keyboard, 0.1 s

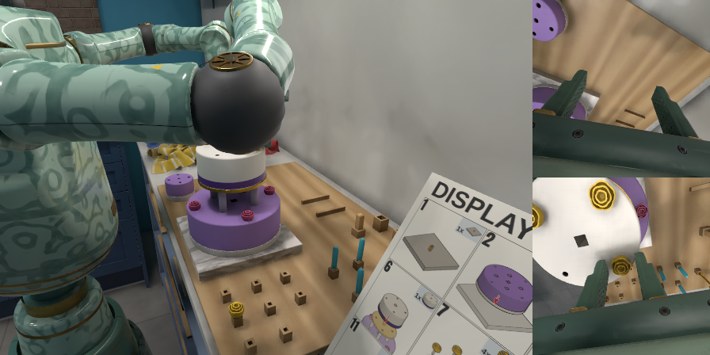R -22 197 609, -1 100 0, 91 0 41, 34. L -106 239 930, 11 98 -15, 79 1 62, 80. Base. Camera 431, 0 40 91, 100 1 0

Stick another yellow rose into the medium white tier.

R> a1 r7 s9
